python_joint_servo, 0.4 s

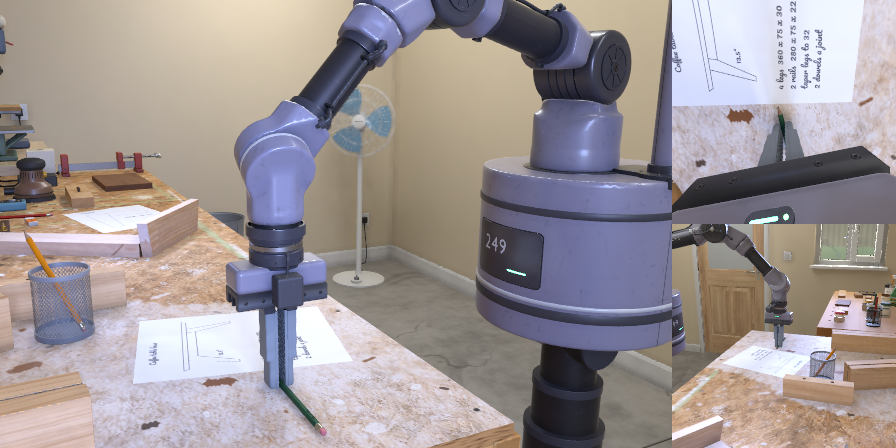R joints -10 68 68 -13 52 87, 599 104 13, 0 0 -100, -100 0 0, 7. Torso joints 261. Camera 863 793 368, -43 -87 -22, -90 44 0
arm.servo_j([-0.180, 1.190, 1.183, -0.234, 0.899, 1.516])
arm.gripper.move(0.007)
torso.move(0.261)

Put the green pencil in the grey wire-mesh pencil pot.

arm.servo_j([-0.199, 1.101, 1.178, -0.377, 1.023, 1.499])
arm.gripper.move(0.000)
